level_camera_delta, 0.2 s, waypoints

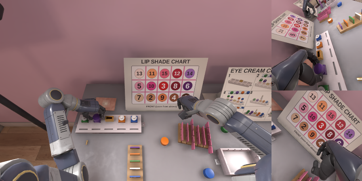R 227 565 296, -1 100 0, -20 0 98, 9, tips 17 30 106, 18 64 108, 7 43 74, -10 40 66, -21 39 60. L -208 604 287, 0 100 0, -95 0 -32, 35, tips 15 -22 124, 23 -72 125, 7 -72 125, -9 -41 57, -22 -41 52. Base. Head 0 53. Camera 662, 0 80 60, 100 0 0

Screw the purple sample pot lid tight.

R500500500t500500500i500499500m500500500r500500500l500500500 L500500500500461500506t500502500i500497500m500497500r500500500l501500501 B500500500
